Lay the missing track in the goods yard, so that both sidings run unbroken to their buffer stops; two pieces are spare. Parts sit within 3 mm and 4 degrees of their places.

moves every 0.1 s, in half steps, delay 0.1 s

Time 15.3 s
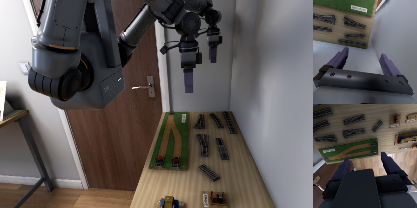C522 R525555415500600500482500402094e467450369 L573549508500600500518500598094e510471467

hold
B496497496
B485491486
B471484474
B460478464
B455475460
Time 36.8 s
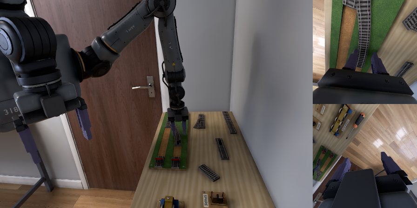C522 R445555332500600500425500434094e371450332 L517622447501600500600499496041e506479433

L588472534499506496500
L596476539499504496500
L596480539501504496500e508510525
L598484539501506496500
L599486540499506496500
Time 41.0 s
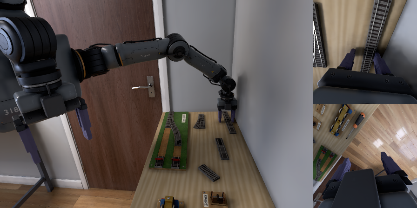C522 R445555332500600500425500434094e371450332 L586630480501600500599499484056e519521456

hold
hold
hold
L500500500500500500497
hold
L500500500500500500497
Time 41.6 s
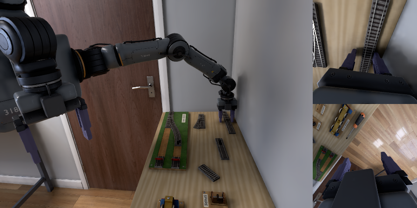C522 R445555332500600500425500434094e371450332 L586630480501600500599499484050e519521456

hold
L500500500500500500497
hold
L500500500500500500497
hold
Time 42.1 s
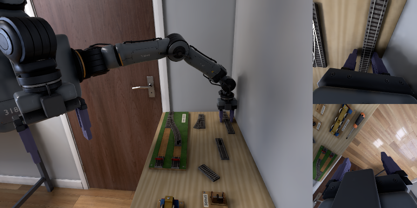C522 R445555332500600500425500434094e371450332 L586630480501600500599499484041e519521456

L500500500500500500497
hold
L500500500500500500497
hold
L500500500500500500497
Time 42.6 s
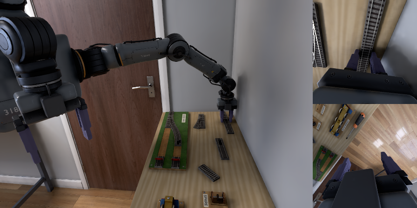C522 R445555332500600500425500434094e371450332 L586630480501600500599499484035e519521456

hold
L500500500500500500497
hold
L500500500500500500497
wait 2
L498482500
L494466499
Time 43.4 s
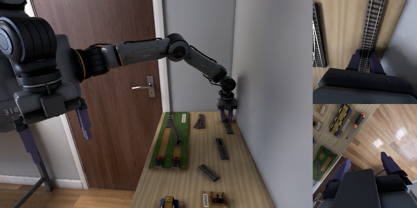C522 R445555332500600500425500434094e371450332 L586630480501600500599499484031e519521456

L479464491
L457474482
L435480471
L420482465498500500500
L410484460498502498500
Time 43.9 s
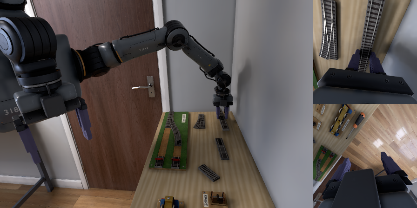C522 R445555332500600500425500434094e371450332 L577622476501600500599499484031e518507448

L408488461e483446436
L407492459498500500500e481456440
L407494459498500500500e481460450
L408496461498500500500
L409496458498500500500
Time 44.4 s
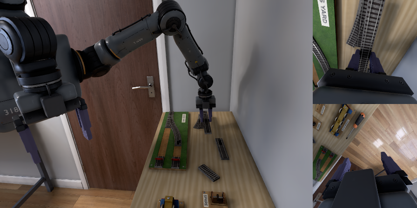C522 R445555332500600500425500434094e371450332 L552619465503600498599496483031e513492432

L407498459498500500500
L407498459498502498500
L410500460
L409500458498500500500
L409502458498500500500
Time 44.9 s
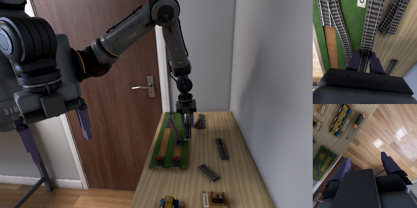C522 R445555332500600500425500434094e371450332 L526618454505600497598495483031e507484421

L410504460498500498500e487490482
L416508463e492496487
L424510466498500500500e496504486
L444514474498502500500
L463516483
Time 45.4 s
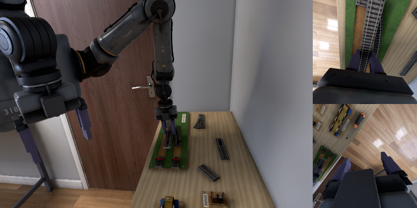C522 R445555332500600500425500434094e371450332 L503620444506600495598493483031e504483415

L483510492
hold
L500500500
hold
hold
L502508500
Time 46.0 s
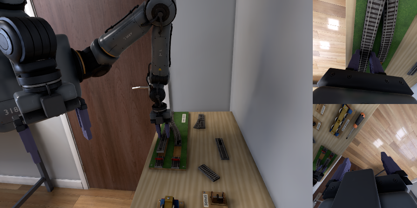C522 R445555332500600500425500434094e371450332 L498622441506600494598493482031e505485414

L504514501
L502514502
L500512502
L500508500
L500504500
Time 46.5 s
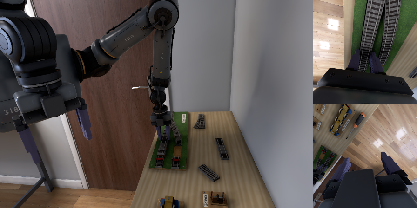C522 R445555332500600500425500434094e371450332 L498625442506600494598493482031e507488414

L499502504500500502500
L499502506501500504500
L499504504503500508500
L500504500505500509500
L502506500505500505500
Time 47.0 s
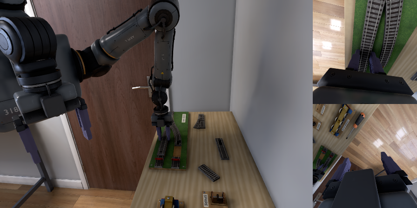C522 R445555332500600500425500434094e371450332 L498626442502600496598498482031e507489414

L502506500504500501500
L500506500504500499500
L500506500504500499510
hold
hold
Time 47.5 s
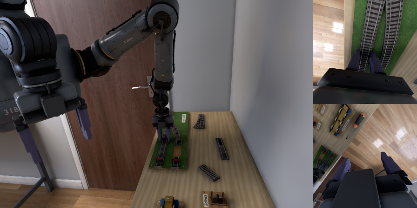C522 R445555332500600500425500434094e371450332 L498628442500600500598499482031e506490410

hold
hold
hold
hold
hold
L500484500
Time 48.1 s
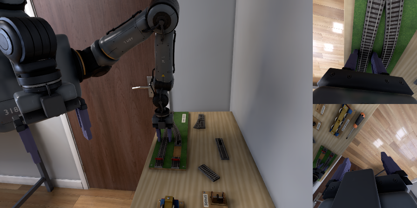C522 R445555332500600500425500434094e371450332 L498628442500600500598500482041e506491410

L502470498
L510464486500496500500
L520462471500490500500
L535466449500482500500
L549474430500476500500e446482435
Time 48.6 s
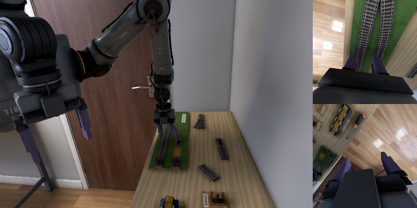C522 R445555332500600500425500434094e371450332 L500621439501600500599499486041e500483407

L555484421500474500500e442510407
L553492420500472500500e444530403
L553496420500472500500e451540414
L555500419500472500500e458542429
L555504419500472500500e474532457
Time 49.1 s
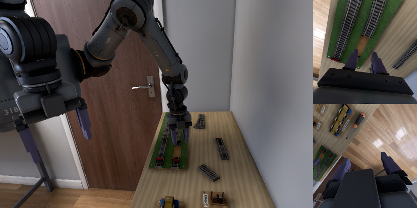C522 R445555332500600500425500434094e371450332 L514616418501600500599499510041e485485385

L553508422500472500500
L553510422498472500500
L553516422498472500500
L550522428500474500500
L544526437500478500500
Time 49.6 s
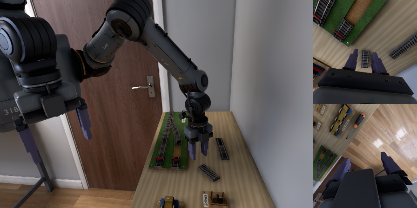C522 R445555332500600500425500434094e371450332 L531620394500600500592500538041e483492379

L530528455500486498500
L518526473498492498500
L507516491
L502506498
L500502500500500500500
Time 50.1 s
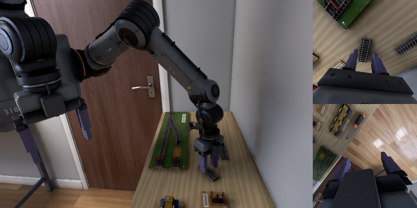C522 R445555332500600500425500434094e371450332 L537625386500600500588500547041e487498380

L500500500
L500502502
L500512500
L498522500500498500500
L498522500
L500514500
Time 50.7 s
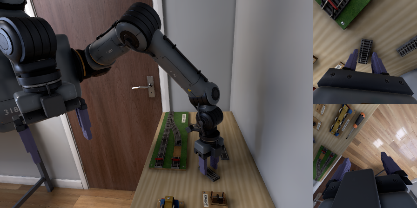C522 R445555332500600500425500434094e371450332 L536628386500600500588500548041e488500379

L500506500
hold
L500500500502500500497
hold
hold
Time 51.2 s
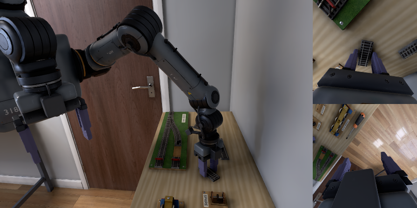C522 R445555332500600500425500434094e371450332 L536630386500600500588500548041e489501379

hold
hold
hold
hold
hold
L500500500500500500497
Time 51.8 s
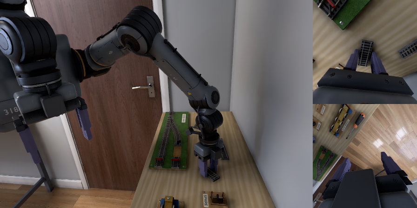C522 R445555332500600500425500434094e371450332 L536630386500600501588500548038e489501379

hold
L500500500500500500497
hold
L500500500500500500497
hold
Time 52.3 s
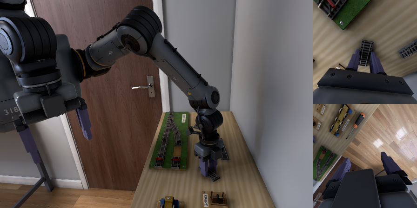C522 R445555332500600500425500434094e371450332 L536630386500600501588500548032e489501379

L500500500500500500497
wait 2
L500482500
L498466502498502500500
L493460511498508500500
L483462523498514500500
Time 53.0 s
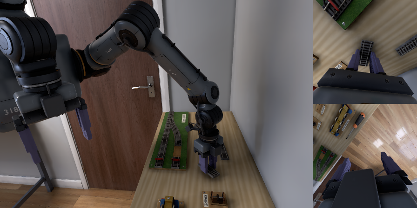C522 R445555332500600500425500434094e371450332 L536625386500600500588500547031e487498379

L471468534496522501500
L462474546494528501500e478490489
L459482552494530501500e482498486
L457488551494532501500
L459492552492532501500
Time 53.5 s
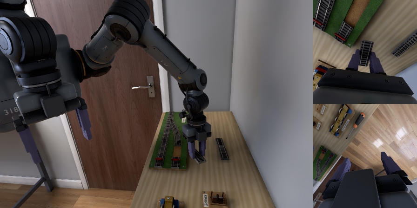C522 R445555332500600500425500434094e371450332 L527618398499600496597502525031e482493378

L459496552492532503500
L457500553494532503500
L459504550494532503500
L460510548495530505500
L464516546496526503500
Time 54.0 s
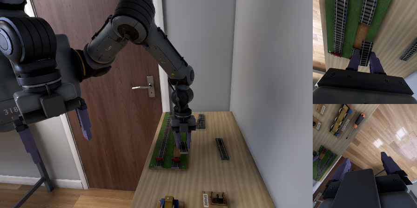C522 R445555332500600500425500434094e371450332 L515618412495599490600505494031e486493380

L473522534498518502500
L482524519498512502500
L493516507
L498504502
hold
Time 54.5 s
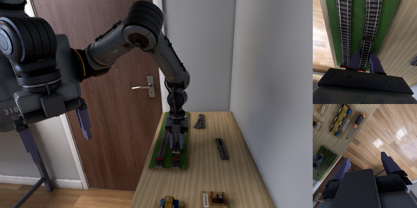C522 R445555332500600500425500434094e371450332 L510622418492599489598506482031e491498383

hold
L502508500
L502516500500502500500
L502516502
L502512502
hold
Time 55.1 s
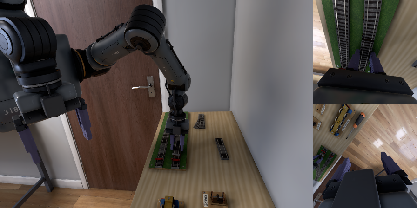C522 R445555332500600500425500434094e371450332 L511625418492599489598506481031e492501383

L500504502
L500504502500500498500
L503502504499498496500
L502502502503498492500
L502504502507500489500e473514469
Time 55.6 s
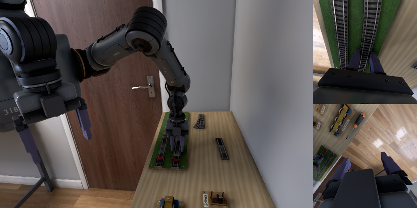C522 R445555332500600500425500434094e371450332 L511626419494599489598504482031e493502383

L500506500511500490500
L502506498513500494500e460522459
L500506498512500498500
L500506498510500499510
hold
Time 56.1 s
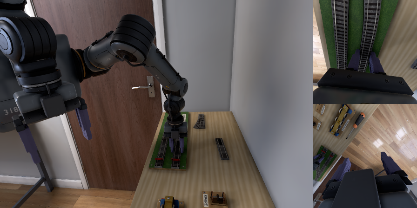C522 R445555332500600500425500434094e371450332 L511628419500600499598500482031e484506374

hold
hold
hold
hold
hold
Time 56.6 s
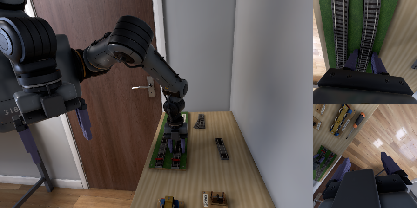C522 R445555332500600500425500434094e371450332 L511628419500600500598500482041e483507373

hold
L500482500
L500464500500500500540
L500454500500500500540
L500448500500500500540
L500432500500500500540
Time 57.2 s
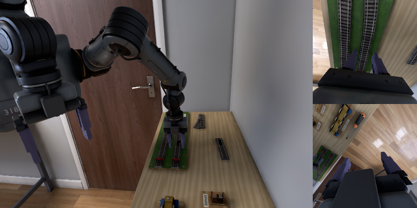C522 R445555332500600500425500434094e371450332 L511620419500600500598500482051e481501373

L500422500500500502536
L500436500
L500460500
L500480500
hold
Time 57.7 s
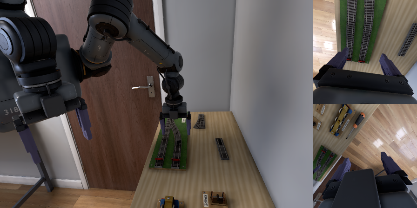C522 R445555332500600500425500434094e371450332 L511605419500600500598500482094e473489374

hold
hold
hold
hold
hold
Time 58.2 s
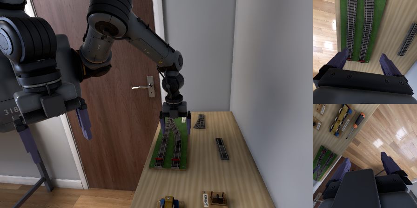C522 R445555332500600500425500434094e371450332 L511604419500600500598500482094e473489374

hold
hold
hold
hold
hold
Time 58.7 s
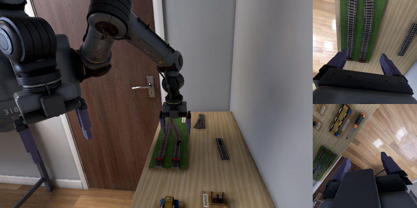C522 R445555332500600500425500434094e371450332 L511604419500600500598500482094e473489374

done
